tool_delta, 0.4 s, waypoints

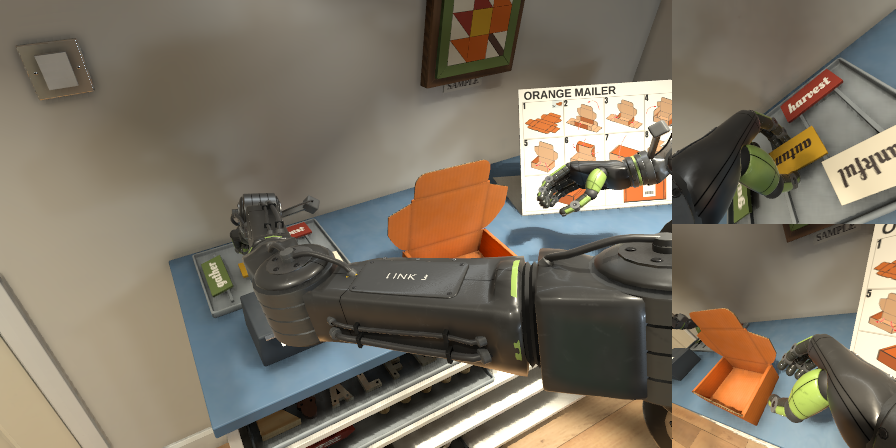R 413 479 723, -73 58 -36, -45 0 89, 37, tips 15 21 124, 21 72 126, 3 72 126, -12 72 122, -27 75 109. L -175 599 713, 0 100 0, 43 0 -90, 40, tips 15 -20 124, 23 -75 125, 7 -75 125, -10 -40 62, -21 -40 56. Base. Camera 620, -2 58 82, 100 4 0

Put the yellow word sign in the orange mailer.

R500500500500500500501t500499500m500500500r500500500 L501500497500500500485t501483496i499511499m500510498r500499496l500500497
